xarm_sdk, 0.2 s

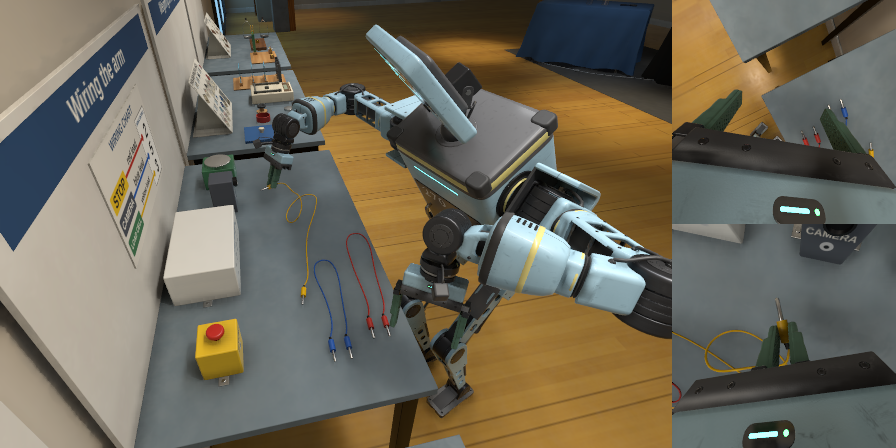R 444 -511 96, 38 6 -92, 14 -99 -1, 14. L 454 305 193, 25 17 -95, 56 -83 0, 110. Base. Camera 832 641 818, -39 -69 -61, -87 50 -2
right.set_servo_cartesian([443.9, -510.6, 95.7, -179.5, -22.8, 7.7])
right.set_gripper_position(105)
left.set_servo_cartesian([454.4, 305.5, 192.5, -179.9, -17.9, 34.2])
left.set_gripper_position(850)
base.move(0.0, 0.0, 0.0)

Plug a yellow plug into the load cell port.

right.set_servo_cartesian([428.8, -570.1, 90.3, -179.5, -22.8, 0.8])
right.set_gripper_position(0)
left.set_servo_cartesian([454.5, 305.5, 192.4, -179.8, -17.9, 34.2])
base.move(0.0, 0.2, 0.0)
